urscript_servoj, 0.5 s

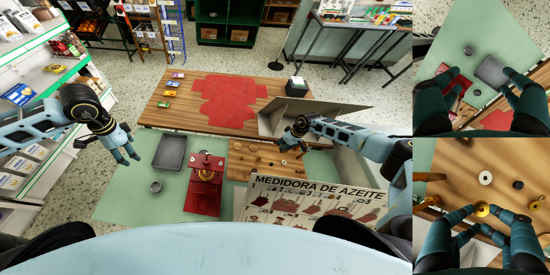R joints 65 59 -97 69 -93 58 83, 481 -428 75, 0 0 -100, -32 95 0, 21, tips 19 -18 130, 19 19 131, -19 5 126, -19 -7 127. L joints 77 78 -79 132 -94 90 84, 359 268 296, 0 0 -100, 87 50 0, 72, tips 19 44 131, 19 -44 131, -19 -44 131, -19 44 131. Torso joints 803. Base. Camera 124 -2 730, 55 -1 -84, -2 -100 0
servoj([1.1331, 1.0219, -1.7010, 1.2086, -1.6166, 1.0136, 1.4564]) # right
rq_move(208) # right
set_thumb([0.019, -0.018, 0.130]) # right
set_index([0.019, 0.019, 0.131]) # right
set_middle([-0.019, 0.005, 0.126]) # right
set_ring([-0.019, -0.007, 0.127]) # right
servoj([1.3388, 1.3549, -1.3785, 2.3032, -1.6330, 1.5788, 1.4617]) # left
rq_move(90) # left
set_thumb([0.019, 0.044, 0.131]) # left
set_index([0.019, -0.044, 0.131]) # left
set_middle([-0.019, -0.044, 0.131]) # left
set_ring([-0.019, 0.044, 0.131]) # left
set_torso([0.803])
set_base([0.000, 0.000, 0.0000])

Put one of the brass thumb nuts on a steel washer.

servoj([1.3142, 1.0036, -1.7346, 1.5483, -1.7070, 1.1849, 1.7191]) # right
rq_move(242) # right
set_thumb([0.019, -0.005, 0.126]) # right
set_index([0.019, -0.001, 0.123]) # right
set_middle([-0.019, -0.002, 0.124]) # right
set_ring([-0.019, 0.000, 0.124]) # right
servoj([1.3390, 1.3554, -1.3782, 2.3040, -1.6330, 1.5787, 1.4621]) # left
rq_move(91) # left
set_base([0.000, 0.000, 0.0004])
